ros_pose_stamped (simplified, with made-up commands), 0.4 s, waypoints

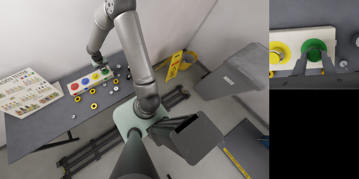R 505 106 90, 0 0 -100, 1 -100 0, 31. Base. Camera -20 120 754, 31 -20 -93, -53 -85 0
pose: {position: {x: 0.5052, y: 0.1064, z: 0.0902}, orientation: {x: -1.000, y: -0.003, z: 0.000, w: 0.001}}
gripper: {position: 0.0311}
base: {forward: 0.0000, left: 0.0000, turn_left: 0.000}

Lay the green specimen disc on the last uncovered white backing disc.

pose: {position: {x: 0.5045, y: 0.1062, z: 0.0912}, orientation: {x: -1.000, y: -0.008, z: 0.000, w: 0.001}}
gripper: {position: 0.0471}
base: {forward: 0.0000, left: 0.0001, turn_left: 0.000}
